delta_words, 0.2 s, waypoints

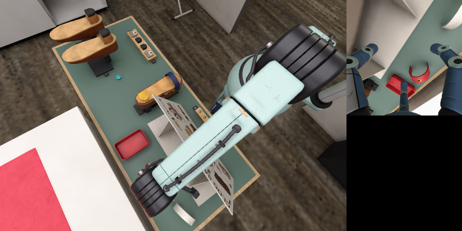R 37 608 5, 20 97 14, -78 24 -57, 113, tips 0 -65 147, 56 32 147, -56 32 146. Base. Camera 746, 7 94 35, 100 -7 0

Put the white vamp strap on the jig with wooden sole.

R right 34 down 6 near 53 ccw 6 open 1t500500500i500500500m500500500 B500500500
